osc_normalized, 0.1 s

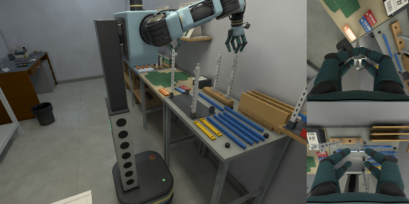R 621 -98 1157, 18 0 -98, 0 -100 0, 32, tips 18 -24 131, 19 24 131, -19 24 131, -19 -24 131. L 375 219 1133, 0 0 -100, 83 -55 0, 0, tips 19 8 125, 19 -2 122, -19 -14 130, -19 14 131. Base. Camera -193 -855 1350, 31 83 -47, 93 -36 -3

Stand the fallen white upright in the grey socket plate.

[0.000, 0.000, 0.000, 0.000, 0.000, 0.000, 0.43, 0.000, 0.000, 0.000, 0.000, 0.000, 0.000, 0.000, 0.000, 0.000, 0.000, 0.000, 0.000, -0.017, -0.038, 0.022, 0.001, 0.002, -0.143, 0.90, 0.000, 0.041, 0.021, 0.000, -0.058, 0.027, 0.000, -0.063, 0.032, 0.000, 0.057, 0.032, 0.000, 0.000, 0.000]
